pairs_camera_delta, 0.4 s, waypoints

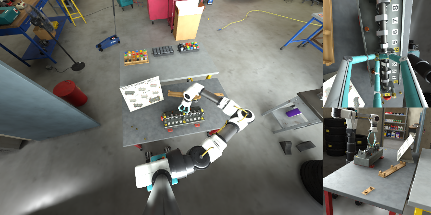R 213 29 1056, 1 46 89, -42 81 -41, 12, tips 0 -13 199, 10 6 199, -10 6 199. Base. Camera 1135, -1 -46 -89

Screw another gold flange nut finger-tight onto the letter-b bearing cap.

position x=+0 y=-1 z=+1 rotation rx=+0.4 ry=+28.3 rz=+55.0 grip=-12 thumb thumb_x=+0 thumb_y=+13 thumb_z=-4 index index_x=-19 index_y=-10 index_z=-9 middle middle_x=+19 middle_y=-14 middle_z=-9 | base forward=+0 left=+0 turn_left=+0.0
